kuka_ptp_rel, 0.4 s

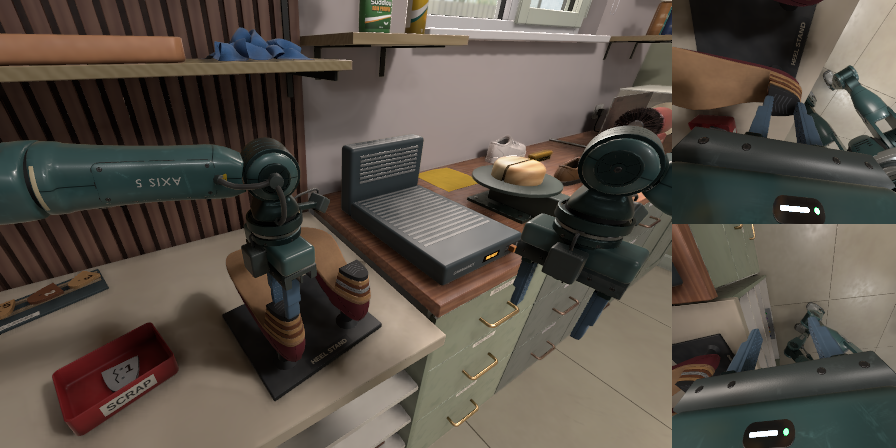R joints 91 62 -76 110 96 -104 -79, 414 -286 1012, -1 1 -100, -79 -61 0, 65. L joints 107 26 -101 97 -76 84 17, 454 77 990, 1 0 -100, -78 -62 -1, 30. Torso joints 364. Base. Head 0 30. Camera 116 0 1317, 87 0 -50, 0 -100 0

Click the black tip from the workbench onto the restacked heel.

R: PTP_REL {A1 0.27, A2 0.39, A3 0.24, A4 0.76, A5 0.28, A6 -0.18, A7 0.41}
L: PTP_REL {A1 3.35, A2 0.14, A3 0.50, A4 0.18, A5 2.91, A6 1.64, A7 -0.14}
SET_torso({t1 -0.9})
